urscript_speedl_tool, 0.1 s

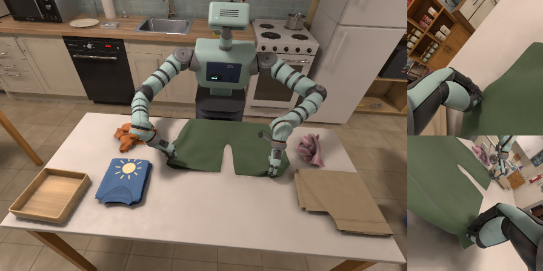R -135 730 607, 0 100 1, 99 0 -16, 0, tips 15 36 103, 18 48 106, 5 46 105. L 314 760 562, 0 100 1, 14 -1 99, 0, tips 11 -41 101, 17 -46 105, 4 -47 104. Base. Camera 1610, 2 70 72, 100 -2 0

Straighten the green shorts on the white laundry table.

speedl(in_tool([0.001, -0.006, 0.001, 0.02, 0.02, 0.00]), a=5) # right
rq_move(255) # right
set_thumb([0.000, 0.000, 0.000]) # right
set_index([0.000, 0.000, 0.000]) # right
set_middle([0.000, 0.000, 0.000]) # right
speedl(in_tool([0.000, 0.000, 0.000, 0.00, 0.00, 0.00]), a=5) # left
rq_move(255) # left
set_thumb([0.000, 0.000, 0.000]) # left
set_index([0.000, 0.000, 0.000]) # left
set_middle([0.000, 0.000, 0.000]) # left
set_base([0.000, 0.000, 0.00])
